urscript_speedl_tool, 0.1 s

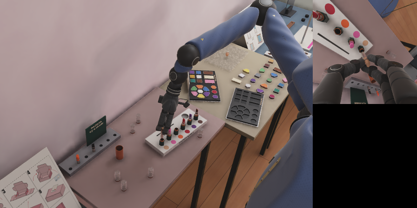R 70 1091 1069, -22 94 -25, -4 -26 -96, 0, tips 0 -10 175, 15 15 178, -15 0 174. Camera 1211, 3 66 75, 100 -4 0

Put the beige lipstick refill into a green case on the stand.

speedl(in_tool([0.001, 0.001, 0.004, 0.00, 0.00, 0.00]), a=5)
rq_move(255)
set_thumb([0.000, 0.000, 0.000])
set_index([0.000, 0.000, 0.000])
set_middle([0.000, 0.000, 0.000])
